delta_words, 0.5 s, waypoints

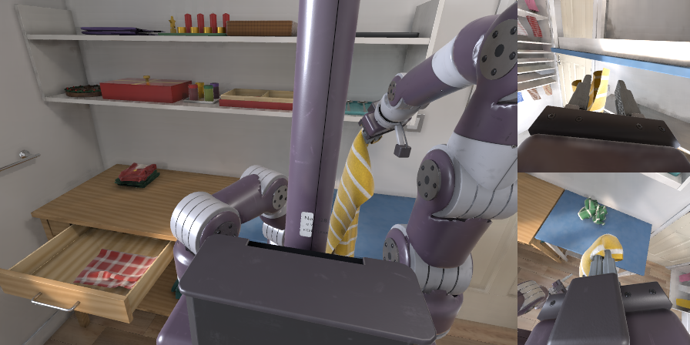R 294 225 717, 5 64 77, 93 -30 19, 5. L 169 729 699, 73 13 67, -66 -10 74, 44. Base. Camera 1537, 0 42 91, 100 -1 0

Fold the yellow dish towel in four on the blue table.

R right 1 tipaway 0 close 2 L right 41 up 1 away 24 tipaway 11 ccw 9 tipleft 2 close 1 B500500500
